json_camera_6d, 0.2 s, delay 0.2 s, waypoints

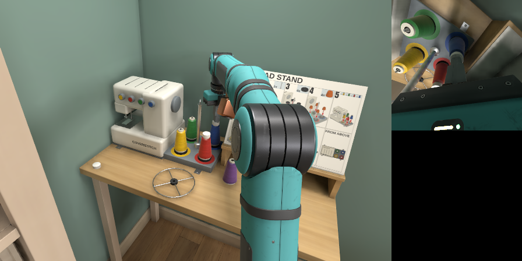R 85 -50 1009, -4 86 52, 93 -16 33, 0. Base. Camera 632, 4 -86 -51
{"arm": {"position": [0.085, -0.050, 1.009], "rotation": [-0.365, -0.493, 0.789, 0.930, -0.156, 0.333], "gripper": 0.000}, "base": [0.000, 0.000, 0.000]}

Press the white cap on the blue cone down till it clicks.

{"arm": {"position": [0.088, -0.101, 0.978], "rotation": [-0.365, -0.489, 0.792, 0.930, -0.152, 0.335], "gripper": 0.000}, "base": [0.000, 0.000, 0.001]}
